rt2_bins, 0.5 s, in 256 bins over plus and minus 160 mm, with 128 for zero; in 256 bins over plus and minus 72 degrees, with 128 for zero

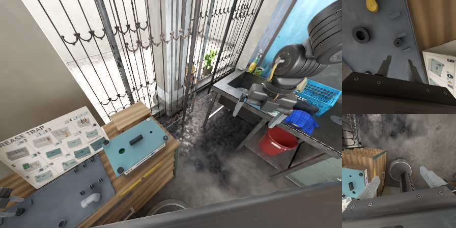R 357 -350 431, 0 0 -100, -58 -81 0, 110. L 277 679 86, 0 -1 -100, 100 -4 0, 41. Base. Camera 128 -11 764, 66 -10 -74, -15 -99 0

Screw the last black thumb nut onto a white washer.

0 128 128 128 128 128 128 0 122 146 104 129 128 140 160 128 128 128
